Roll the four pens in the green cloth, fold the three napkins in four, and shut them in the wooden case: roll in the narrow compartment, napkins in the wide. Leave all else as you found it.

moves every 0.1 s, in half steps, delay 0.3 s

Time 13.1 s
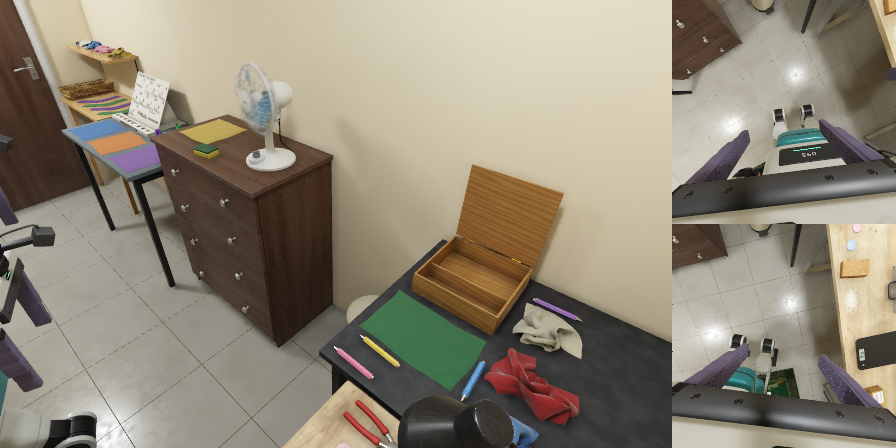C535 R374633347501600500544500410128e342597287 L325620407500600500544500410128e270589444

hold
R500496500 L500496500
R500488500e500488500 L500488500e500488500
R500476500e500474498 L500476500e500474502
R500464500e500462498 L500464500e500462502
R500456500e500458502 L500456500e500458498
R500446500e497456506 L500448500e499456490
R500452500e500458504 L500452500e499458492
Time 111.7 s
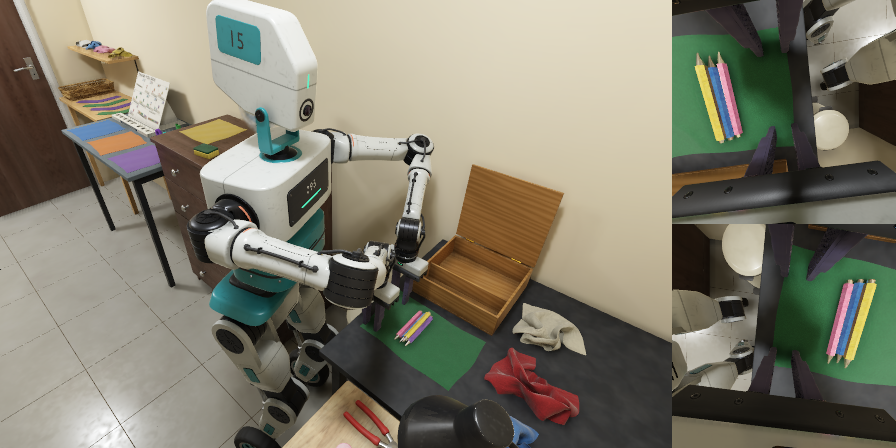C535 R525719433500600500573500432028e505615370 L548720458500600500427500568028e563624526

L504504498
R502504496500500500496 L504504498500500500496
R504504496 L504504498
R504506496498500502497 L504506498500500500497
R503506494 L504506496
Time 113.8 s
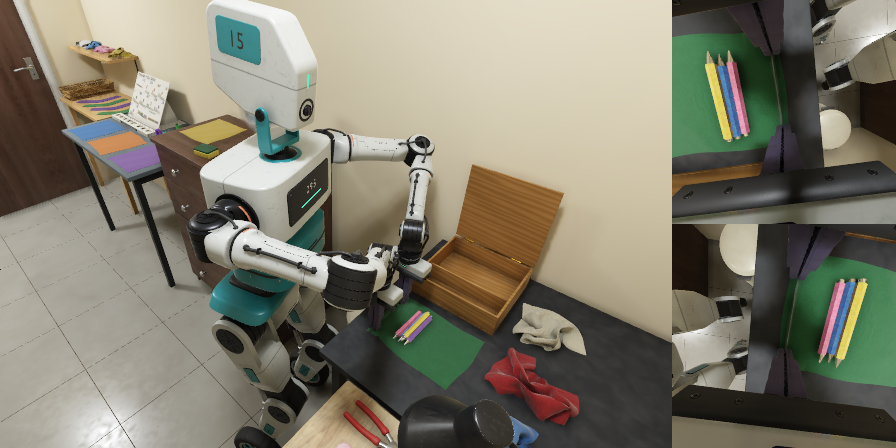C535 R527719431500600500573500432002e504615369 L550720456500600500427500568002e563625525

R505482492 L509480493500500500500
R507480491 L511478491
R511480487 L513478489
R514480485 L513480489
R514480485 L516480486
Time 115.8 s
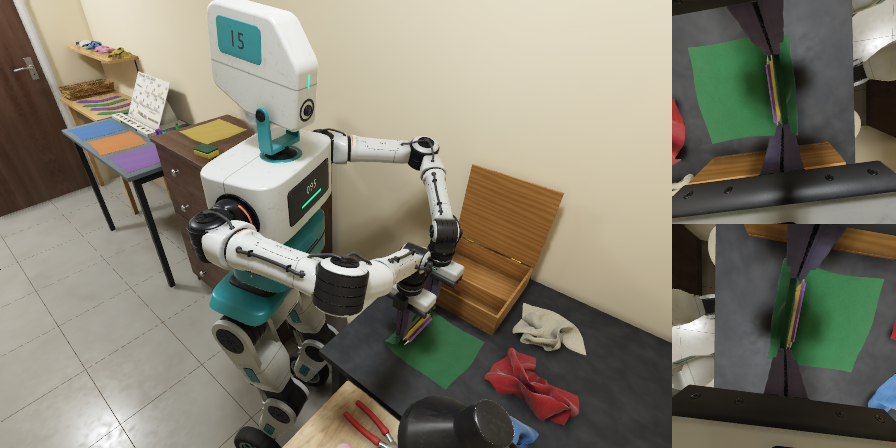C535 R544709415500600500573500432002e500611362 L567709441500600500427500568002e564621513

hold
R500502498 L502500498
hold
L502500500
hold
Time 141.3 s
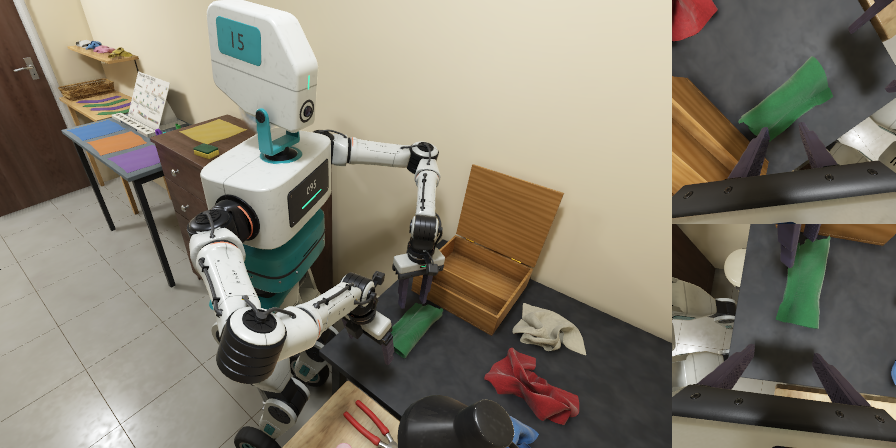C535 R521706402519596520573500432107e468612335 L553704439500600500405500469055e564625513

R505502470505500494500 L504502482500468500500
R503504472505500494504 L504500484500470500500
R505502474505500494500 L506502485500476500500
R505504476505502494503 L505506489498482500500
R504504480504500496500 L503512490498486500500
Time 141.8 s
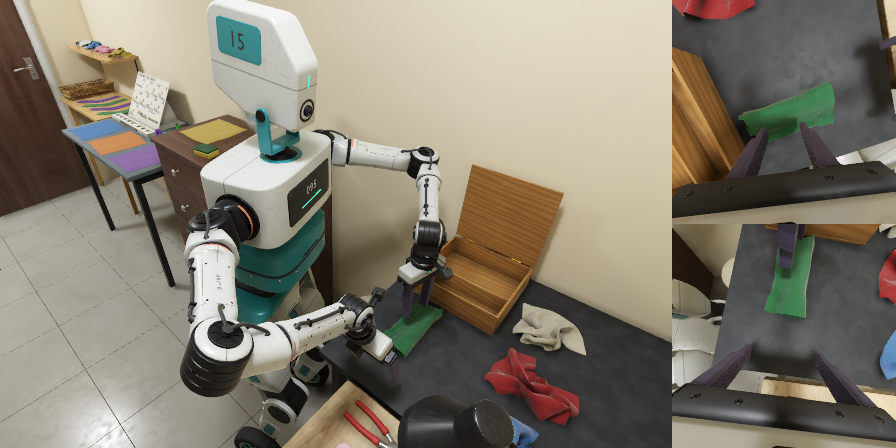C535 R523707393524594525573500432122e456613331 L554705433500600501420500440059e564626507

R504504482504500496503 L503516492500488500500
R504504486504500496500 L503518492500492500500
R503504488502500496500 L503516494500494500500
L502510496
hold
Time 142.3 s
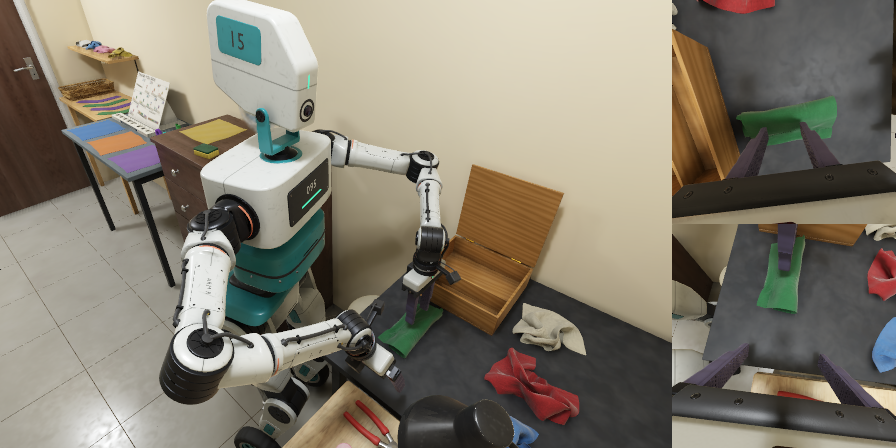C535 R524708388528591530573500432128e449615329 L555707430500600500430500428059e563628505

R500500500 L500500500
hold
hold
L502504500
L502508498
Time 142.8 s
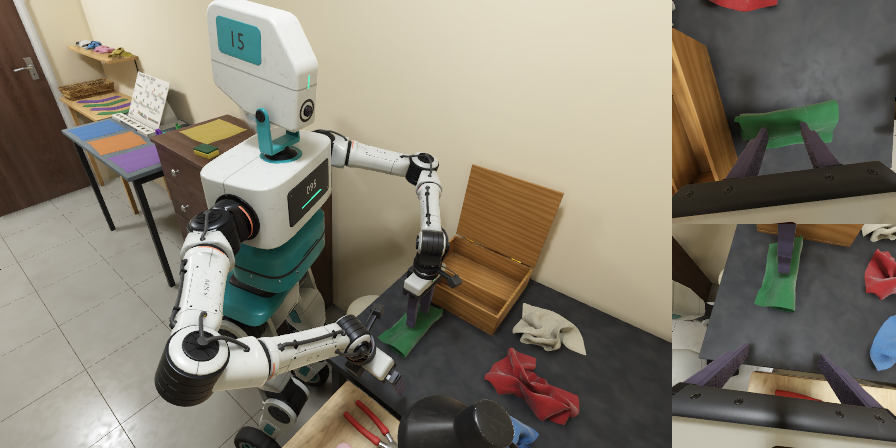C535 R524708386529591530573499432128e448616329 L556709430499600500432500427059e563629504

L500510498
L500508500
L500504500
hold
hold
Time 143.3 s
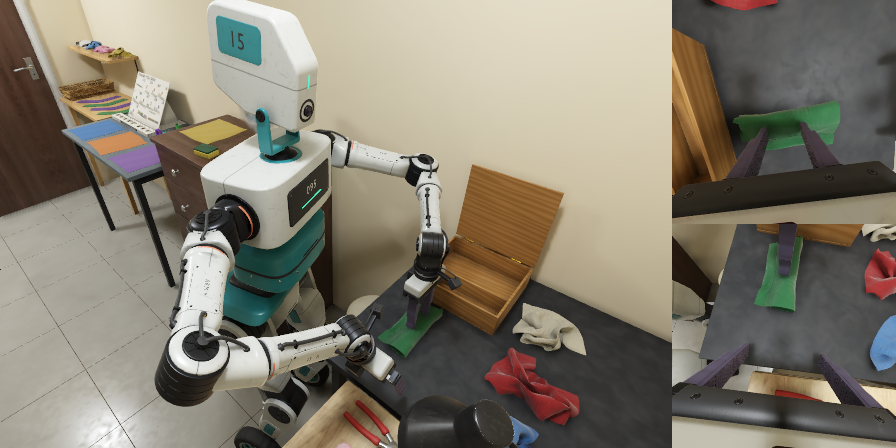C535 R524708386529591530573499432128e448616329 L556711430499600500432500427059e563630503

L500502500
hold
L500504500
L500504500
hold
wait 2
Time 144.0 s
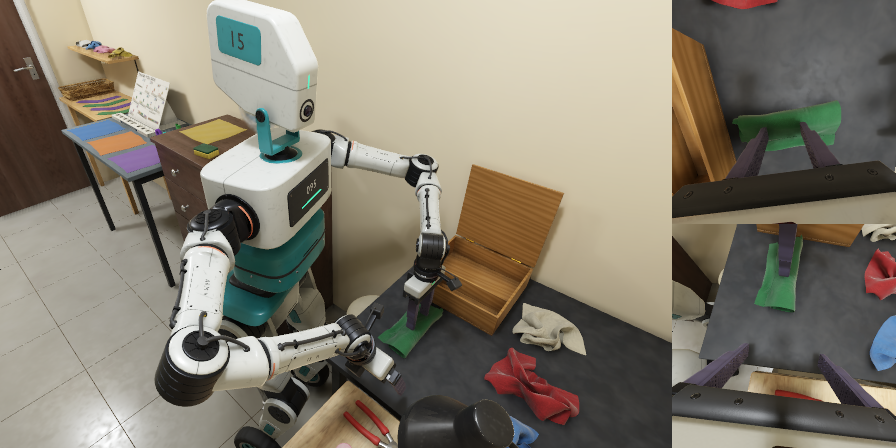C535 R524708386529591530573499432128e448616329 L556711430500600500432500427059e562631503

L502502498
L505504494
L507504493
L507504493
L507504493
L507504495
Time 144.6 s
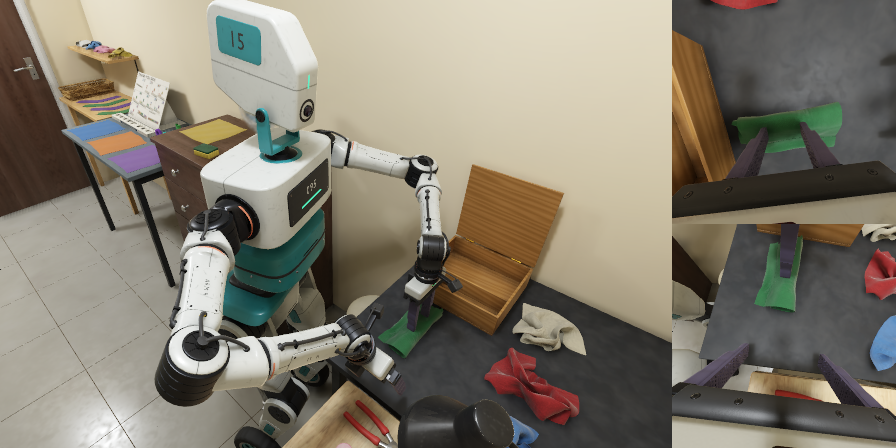C535 R524708386529591530573499432128e448616329 L557712429499600500432500427059e562631503

L507504495
L507504493
L507504493
L507504493
L507504493
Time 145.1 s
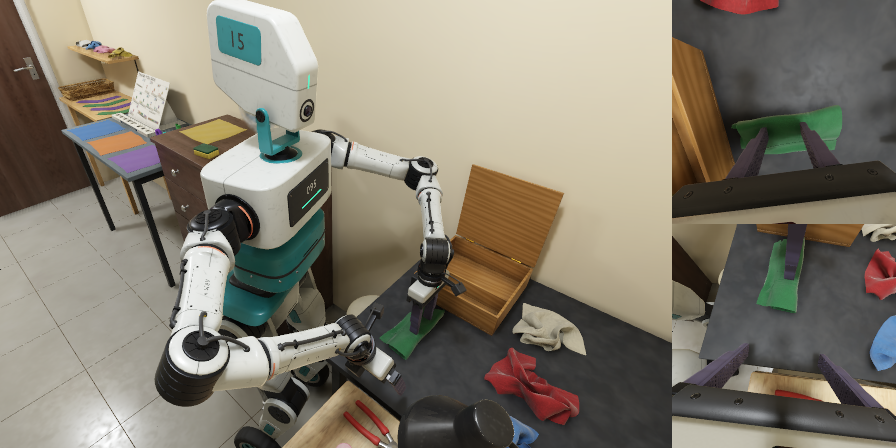C535 R524708386529591530573499432128e448616329 L558713427499600500432500427059e562632501

L507504495
L507504495
L507504493
L507504493
L507504493
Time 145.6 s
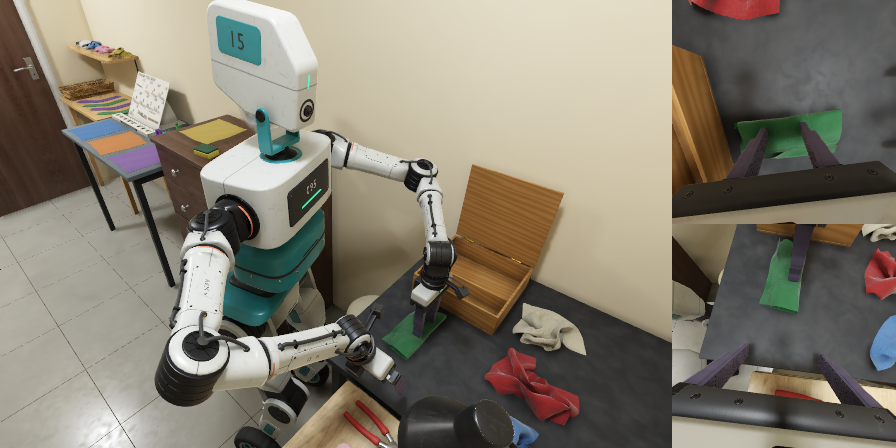C535 R524708386529591530573499432128e448616329 L560714426499600500432500427059e561632499

L507504495
L507504495
hold
hold
hold
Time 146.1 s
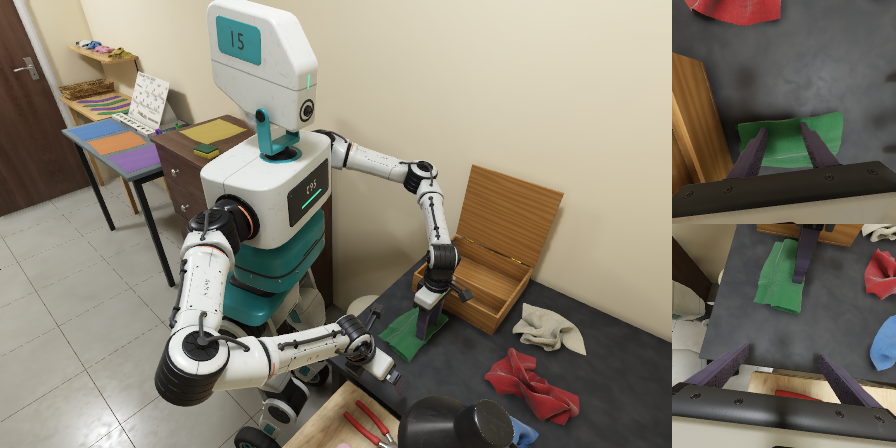C535 R524708386529591530573499432128e448616329 L562715424499600500432500427059e561633498

hold
hold
hold
hold
hold
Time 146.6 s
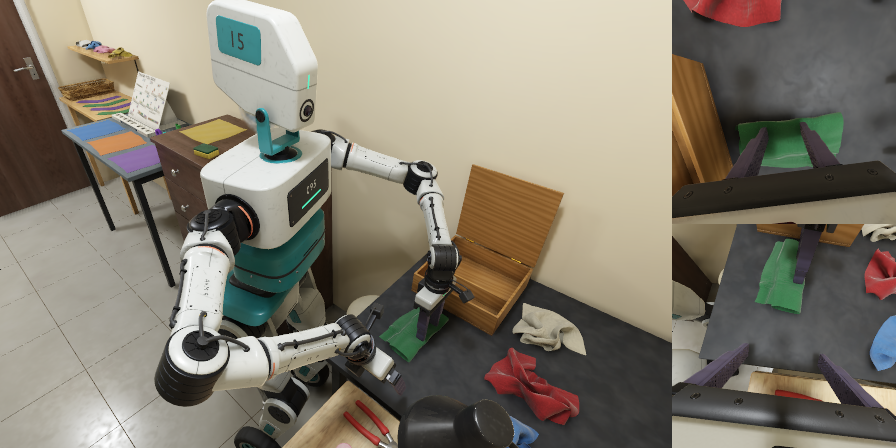C535 R524708386529591530573499432128e448616329 L562715424499600500432500427059e561633497

hold
L500492500500498498500
L498484504
L484482514
L473488527
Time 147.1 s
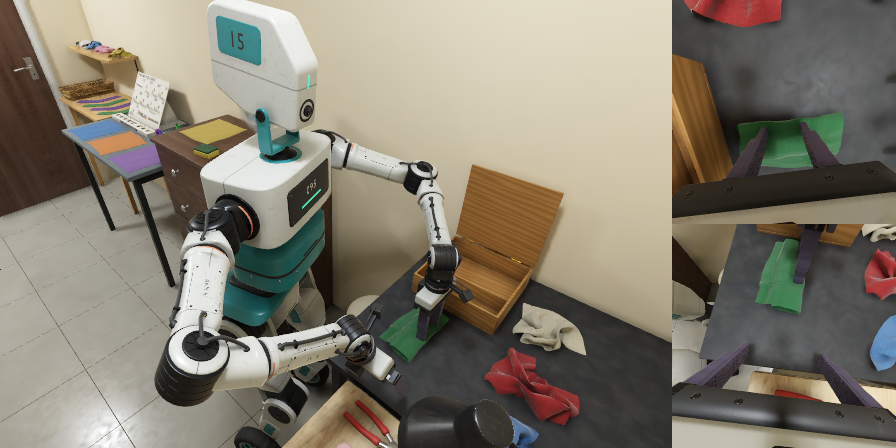C535 R524708386529591530573499432128e448616329 L562715424500600500432500427059e561633497

L473498525
L480504520
L489512511
L496516504
hold
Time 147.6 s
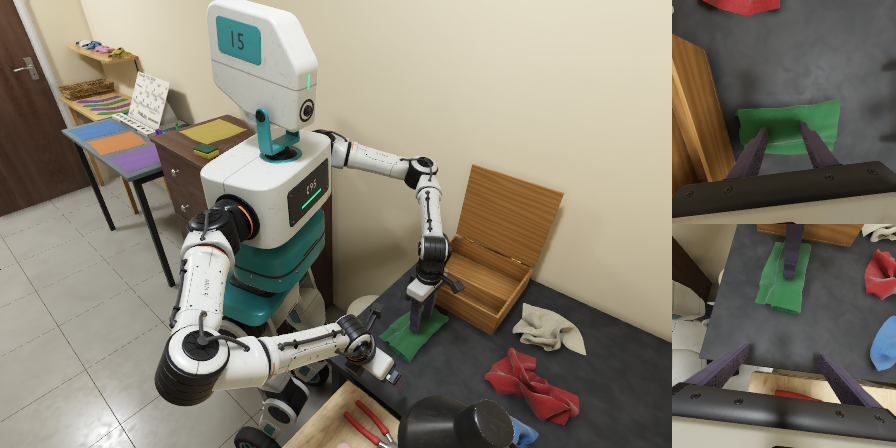C535 R524708386529591530573499432128e448616329 L557713428501600500432500427059e562632502

hold
L500500500
hold
hold
L500502500
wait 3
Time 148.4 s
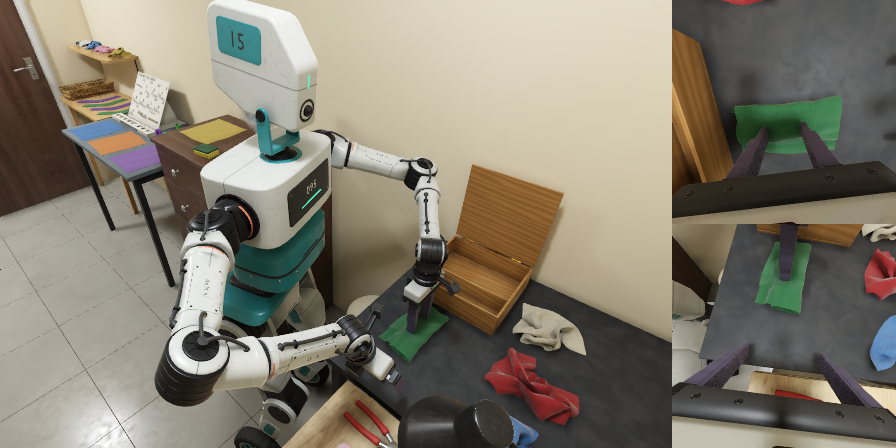C535 R524708386529591530573499432128e448616329 L556715429500600500432500427059e562633503

hold
L502502498
L505504494
L507504493
L509502493
L509502493
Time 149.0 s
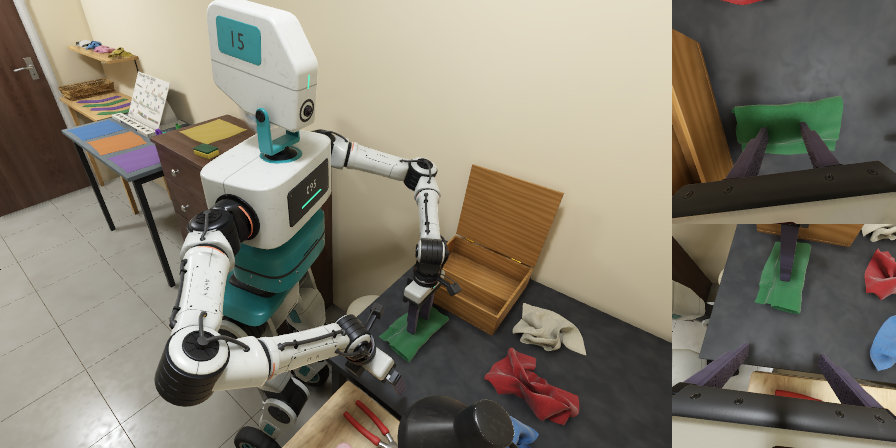C535 R524708386529591530573499432128e448616329 L557715429500600500432500426059e562633503

L509502491
L509504491
L509504491
L509504491
L509504491
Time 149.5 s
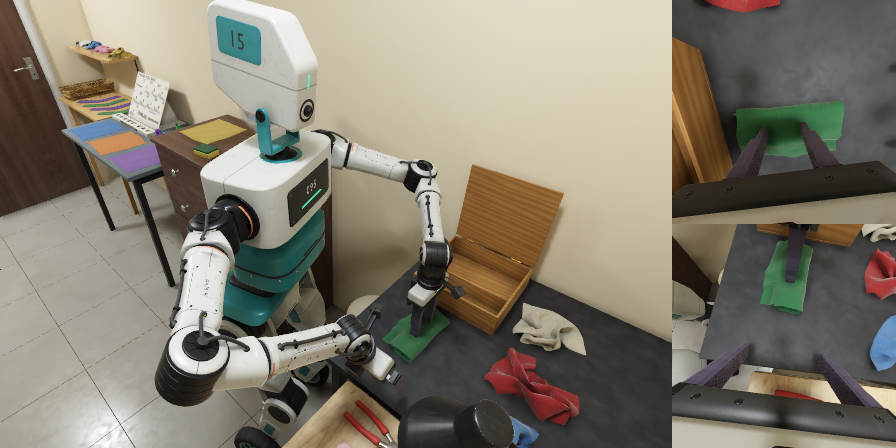C535 R524708386529591530573499432128e448616329 L559716427500600500432500426059e561634501

L509504493
L511504493
L511504493
L509504491
L509504491
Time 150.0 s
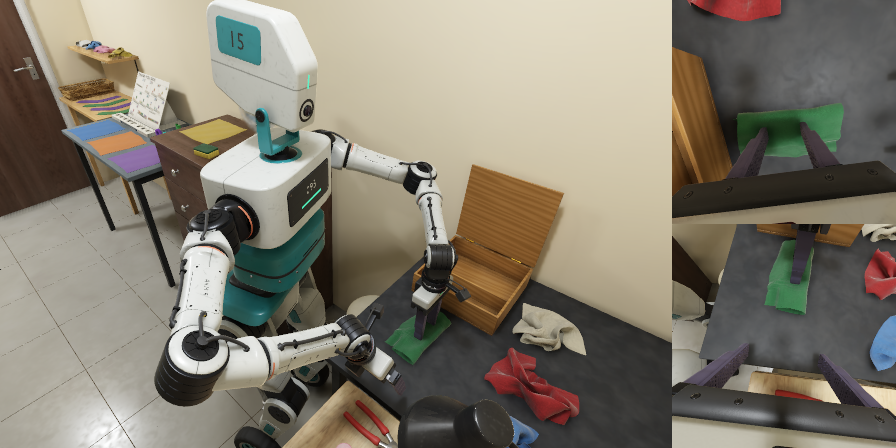C535 R524708386529591530573499432128e448616329 L561716425500600500432500426059e561634499

L509504493
L509504493
L509504493
L511504491
L511504491
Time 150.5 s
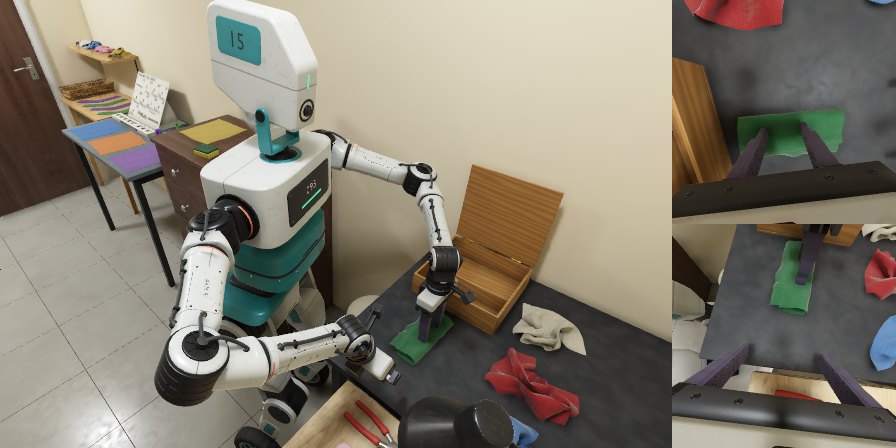C535 R524708386529591530573499432128e448616329 L564716422500600500432500427059e560634496

L507504495
hold
L502504500
hold
hold
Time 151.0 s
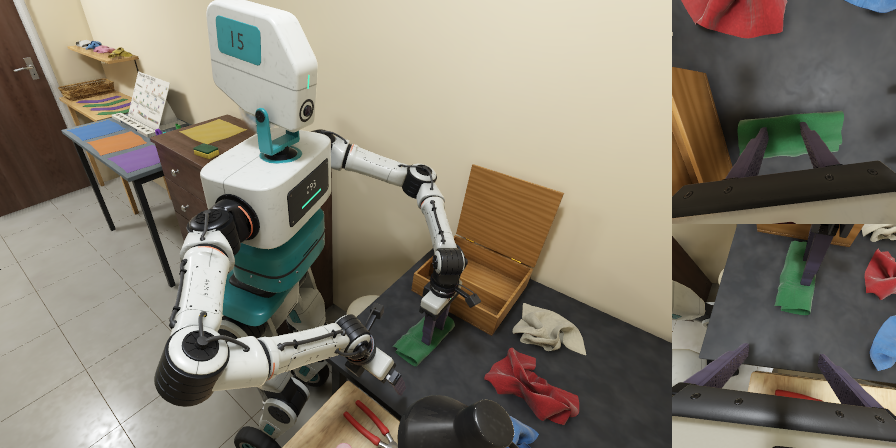C535 R524708386529591530573499432128e448616329 L566716421500600500432500427059e560634494

L502494500500502500503
L502486500500506500500
L500480500500508498500
R500500500 L498478502500508498505
L500482500500510500500
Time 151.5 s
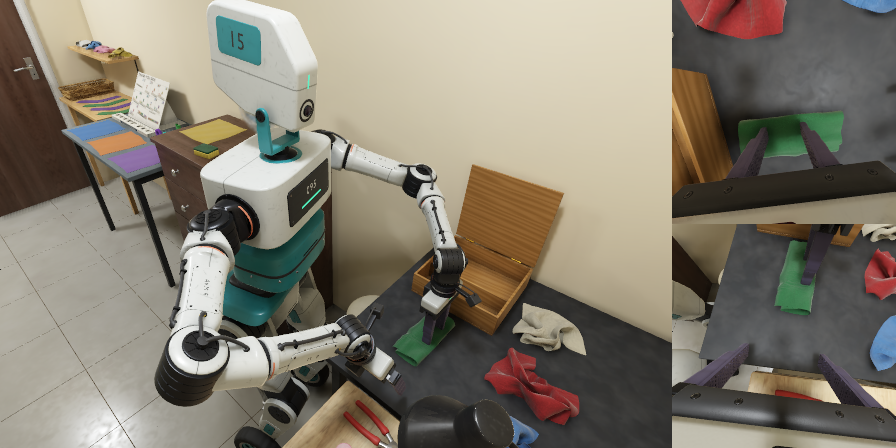C535 R524708386529591530573499432128e448616329 L566715421500600500431500427059e560634494

L502488500500512502500
L500494500500518500500
L500496502500524500503
L498498502500528500500
L498498502500530500500
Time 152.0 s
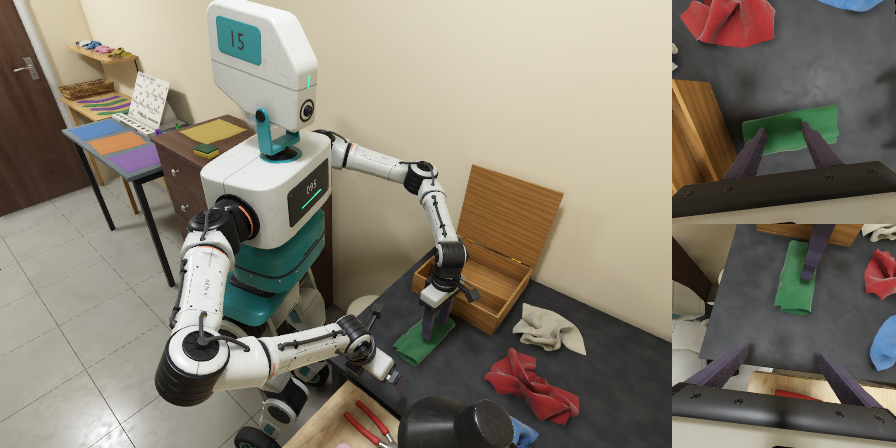C535 R524708386529591530573499432128e448616329 L566711421500600500424500435064e560632495

L500500500500532500500
L500500500500534500503
L498498502500534500500
L498498502500534500500e502490500
L498500500500534500500
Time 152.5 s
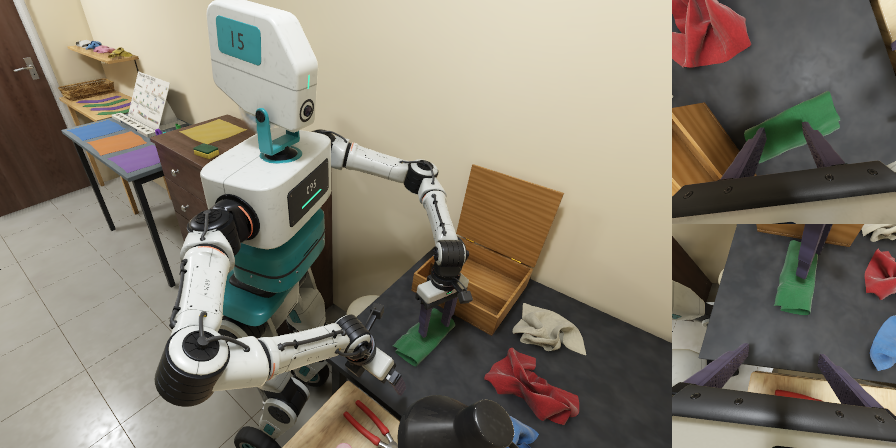C535 R524708386529591530573499432128e448616329 L566710421500600500409500459070e561631495

L498500500500536500504
L498498500500538500500
L500498500500536500500
L498498500500536500500
L498500500500538500504
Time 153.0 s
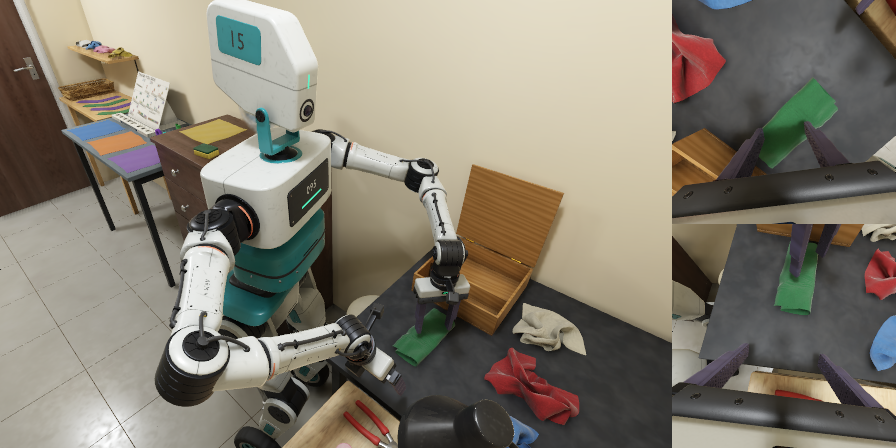C535 R524708386529591530573499432128e448616329 L565710421500600500400500491074e561630495

L498500500500538500500
L500500502500536500500
L498500502500536500500
L498500502500536500503e502492502
L498500500500536500500
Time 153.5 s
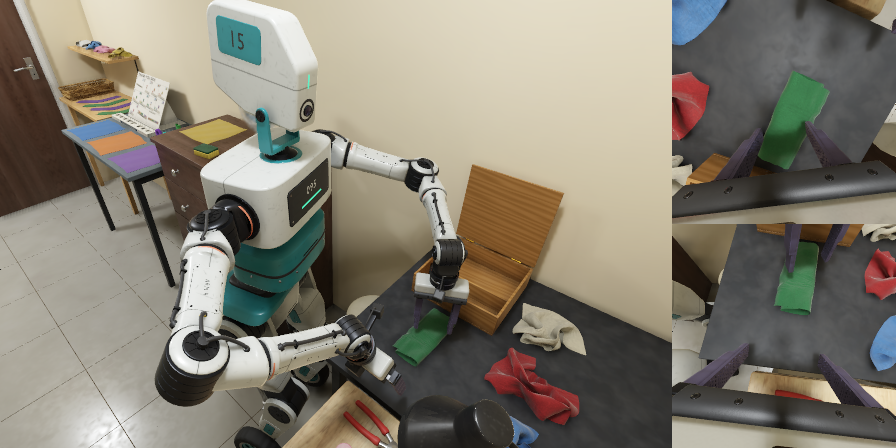C535 R524708386529591530573499432128e448616329 L565710421500600500404500527078e561630495

L498500500500534500500
L498506502500530500500
L498512502500522500500
L498522502500514500500
L500526500500510500500
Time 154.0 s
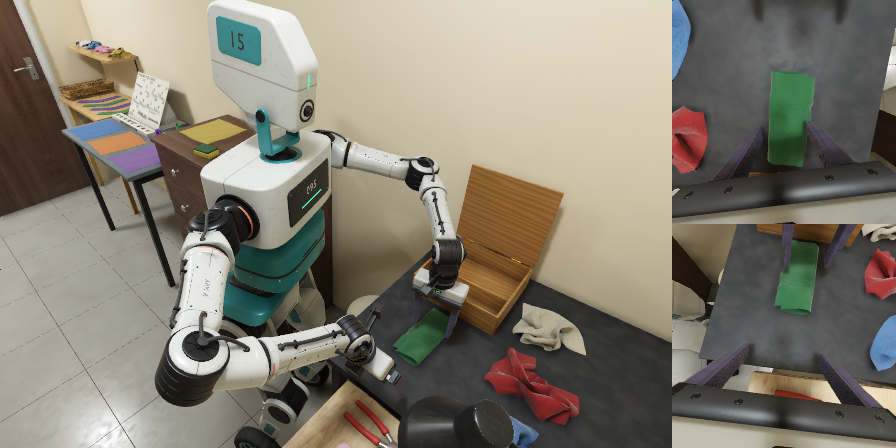C535 R524708386529591530573499432128e448616329 L564710421500600500418500557081e561629496

L500524500
L500520500
L500518500
L500514500
L500512500
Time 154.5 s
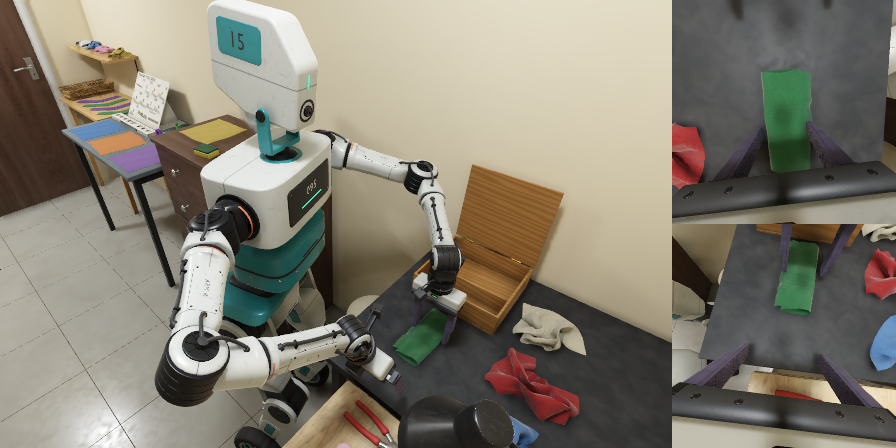C535 R524708386529591530573499432128e448616329 L564715422500600500424500565081e561632495

L502512500
L502508500
L500508500
L500506500
hold
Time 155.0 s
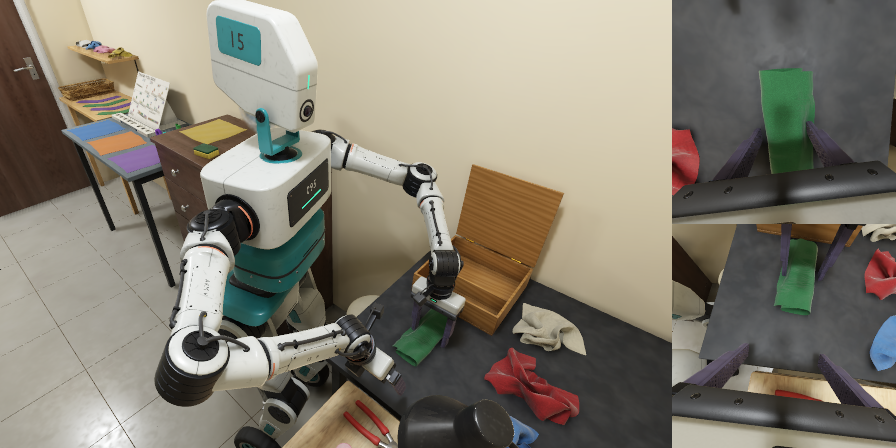C535 R524708386529591530573499432128e448616329 L564719422500600500424500565081e560634495

hold
L502502500500500500497
hold
hold
hold
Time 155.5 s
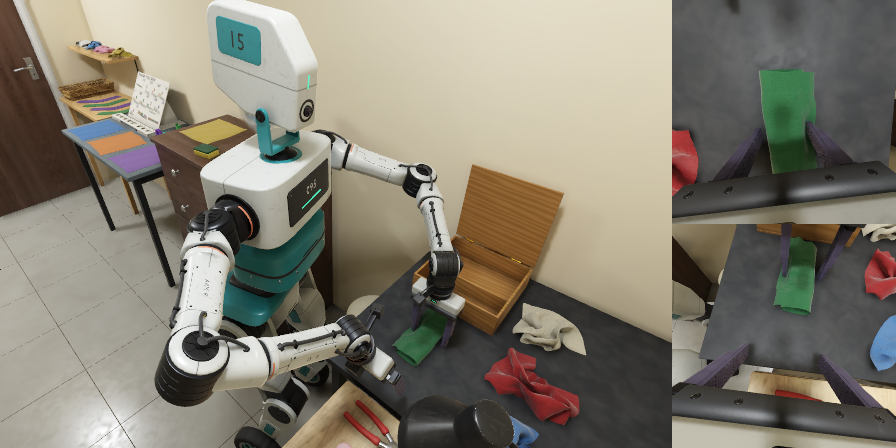C535 R524708386529591530573499432128e448616329 L564719422500600500424500565081e560634495

L500502500
hold
L500502500498500500494
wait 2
L502502500500500498497
hold
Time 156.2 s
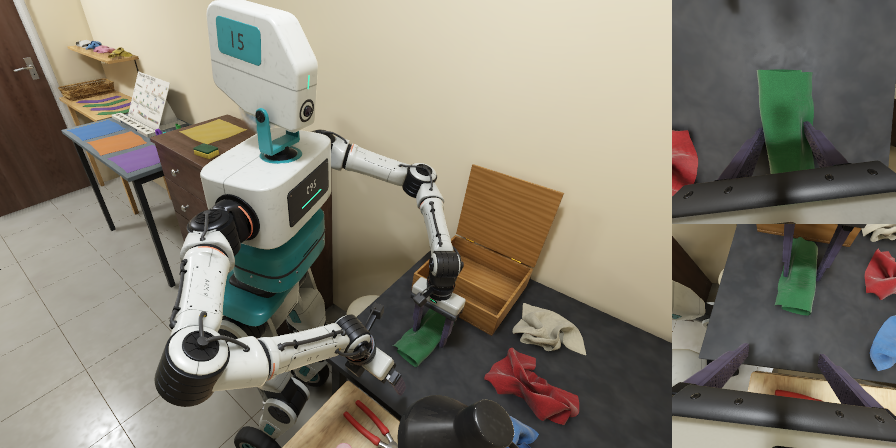C535 R524708386529591530573499432128e448616329 L564719422499600500424500565072e560634495

hold
L500502500500500500496
hold
hold
L502502500500500500497
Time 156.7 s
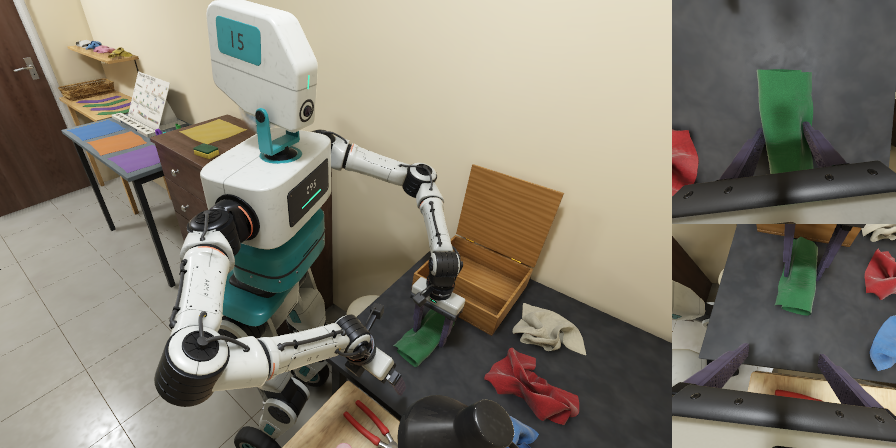C535 R524708386529591530573499432128e448616329 L564719422500600500424500565070e560634495

hold
hold
L500502500500500500496
hold
hold
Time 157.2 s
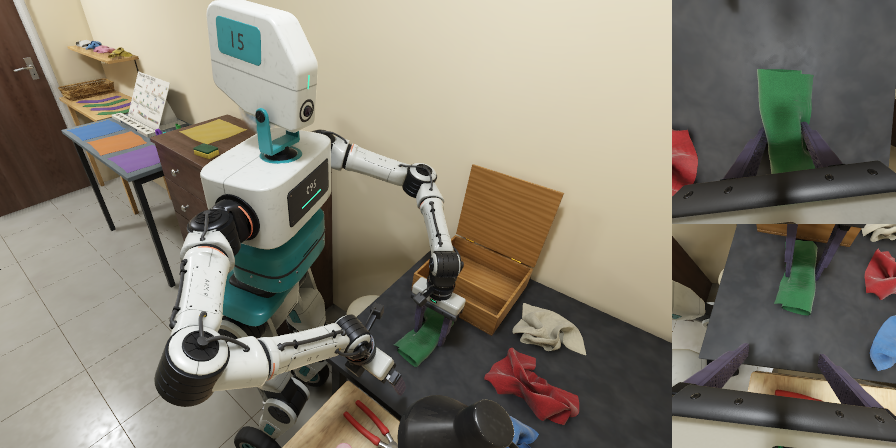C535 R524708386529591530573499432128e448616329 L564719422499600500424500565063e560634495

hold
hold
L500500500500500498497
L500500500500500498493
hold
hold
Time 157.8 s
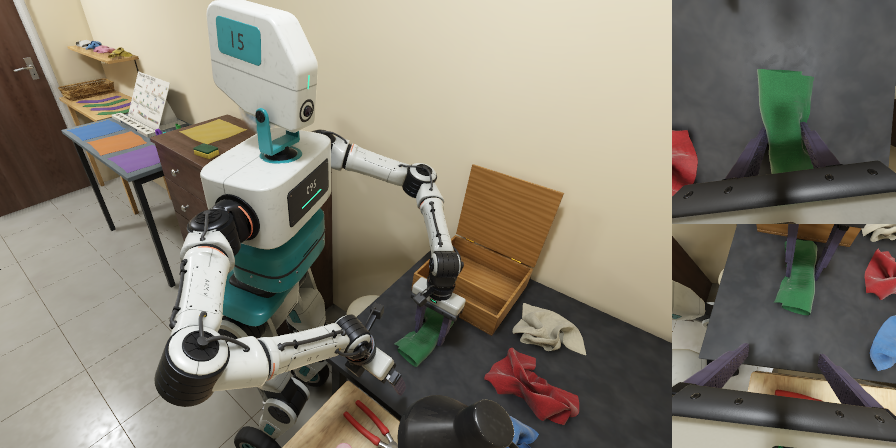C535 R524708386529591530573499432128e448616329 L564719422499600500424500565059e560634495

L502504500500500500497
hold
L500500500
hold
hold
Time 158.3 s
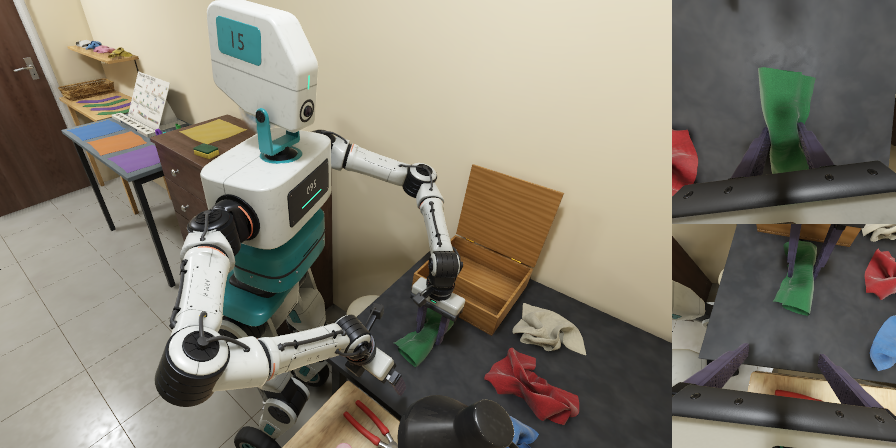C535 R524708386529591530573499432128e448616329 L564719422500600500424500565050e560634495

hold
hold
L500500500500500500497
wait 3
L500500500500500500497
hold
L500502500500500500497
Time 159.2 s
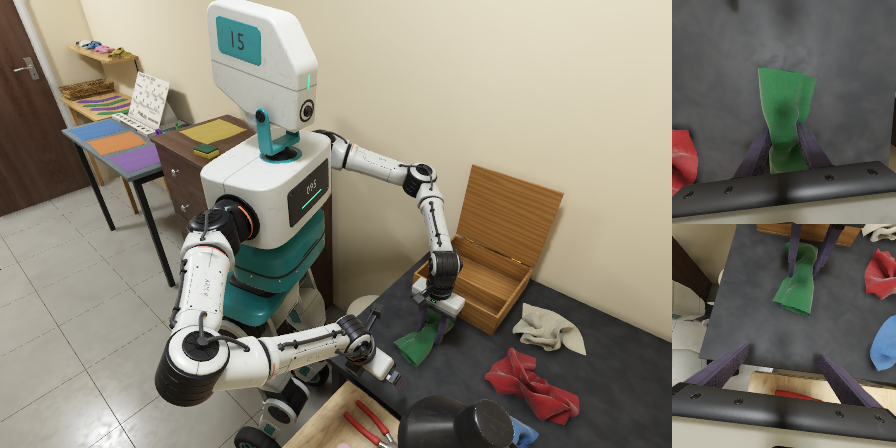C535 R524708386529591530573499432128e448616329 L564719422500600500424500565047e560634495

hold
L500500500500500500496
L500500500
hold
hold
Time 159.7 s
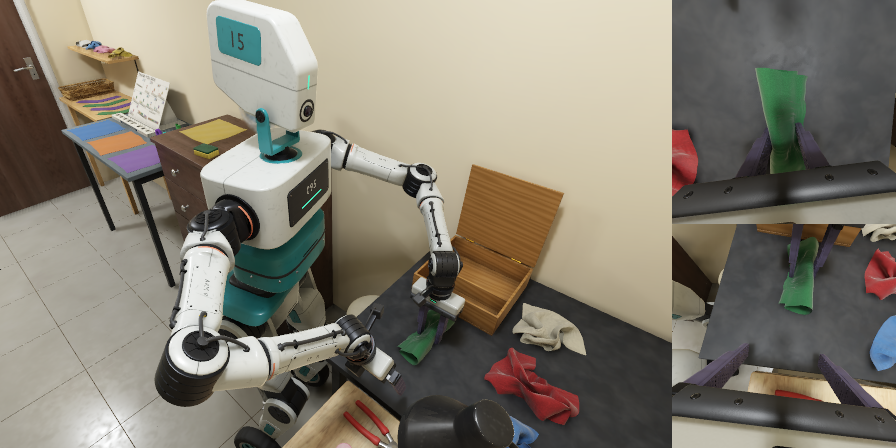C535 R524708386529591530573499432128e448616329 L564719422500600500424500565043e560634495

hold
hold
L500500500500500500497
hold
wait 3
L500500500500500500497
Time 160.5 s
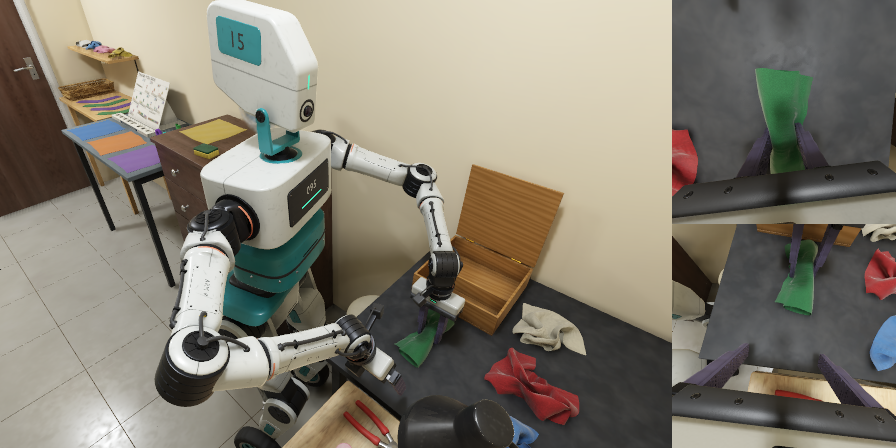C535 R524708386529591530573499432128e448616329 L564719422500600500424500565039e560634495

L500500500500500500508
hold
hold
L500500500500500500497
hold
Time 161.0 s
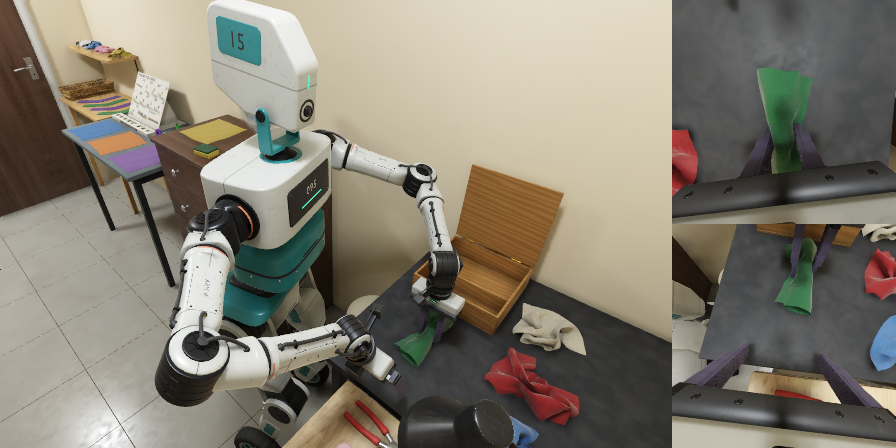C535 R524708386529591530573499432128e448616329 L564719422500600500424500565036e560634495

hold
L500500500500500500508
hold
hold
hold
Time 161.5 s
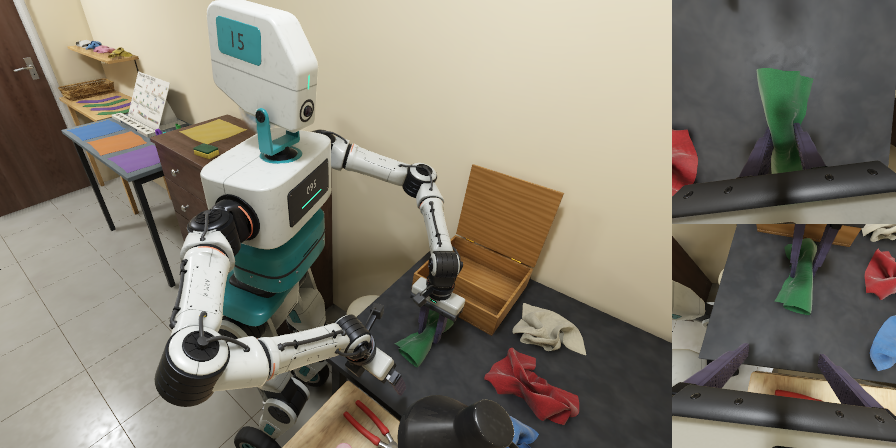C535 R524708386529591530573499432128e448616329 L564719422500600500424500565033e560634495

L500500500500500500497
hold
L500500500500500500495
hold
L500500500500500500496
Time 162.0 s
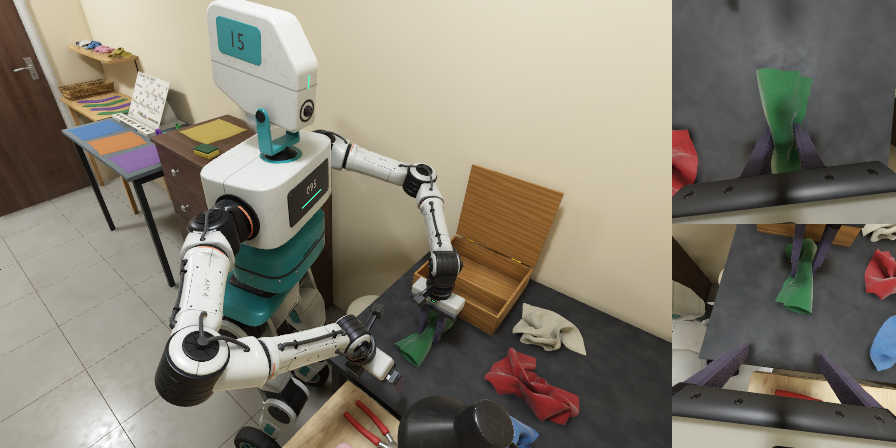C535 R524708386529591530573499432128e448616329 L564719422500600500424500565035e560634495

hold
hold
hold
L500496500
L500492500
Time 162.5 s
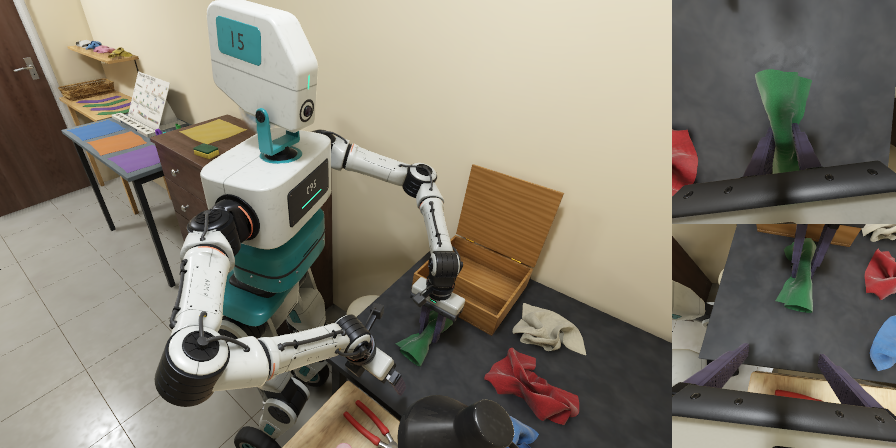C535 R524708386529591530573499432128e448616329 L564719422500600500424500565030e560634495

L500488500500500500496
L500486500500500500490
L500484500
L500482500
L500488500500498500509
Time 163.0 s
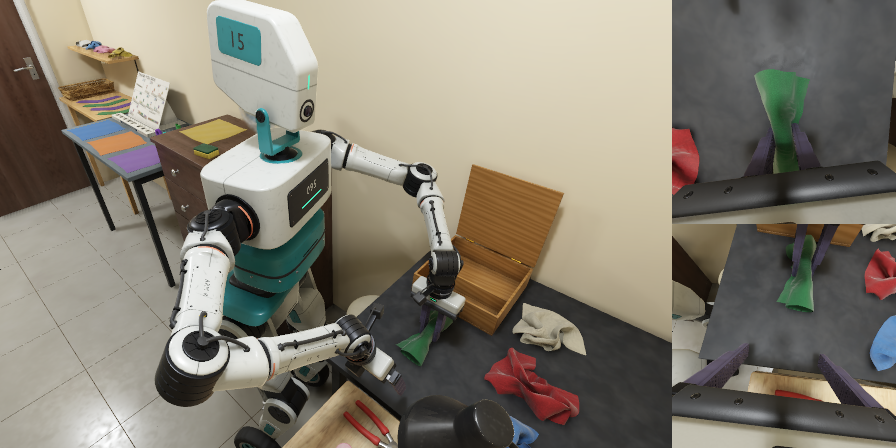C535 R524708386529591530573499432128e448616329 L564718422500600500424500565029e560633495

hold
L500498500
hold
L500500500
hold
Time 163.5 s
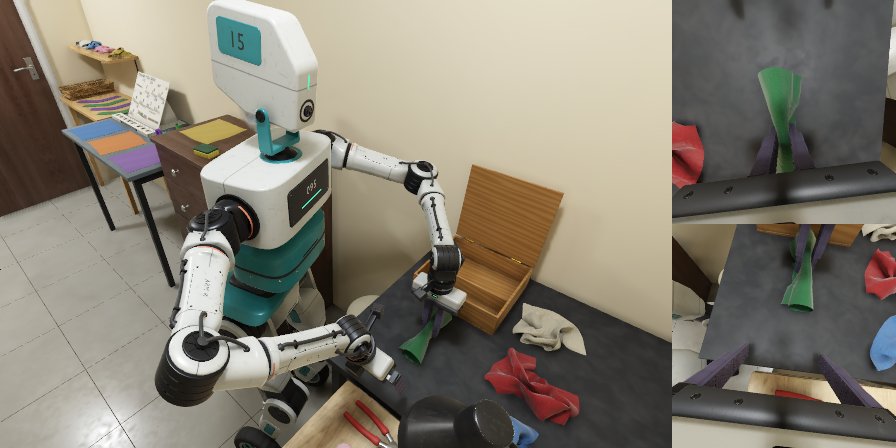C535 R524708386529591530573499432128e448616329 L564715422500600500424500565028e561632496

hold
hold
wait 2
L500496500500500500508
L498494502500502500519
L498492502
